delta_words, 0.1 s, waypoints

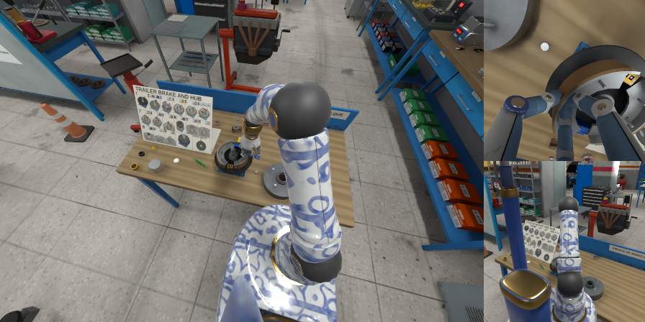R 31 662 443, -6 100 3, -97 -6 24, 0, tips 0 -12 145, 4 4 145, -4 4 146. Base. Head 14 59. Camera 1598, 0 85 52, 100 0 0

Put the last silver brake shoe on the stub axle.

R right 1 down 3 tipaway 0 open 38t500528480i469480467m532480465 B500499500
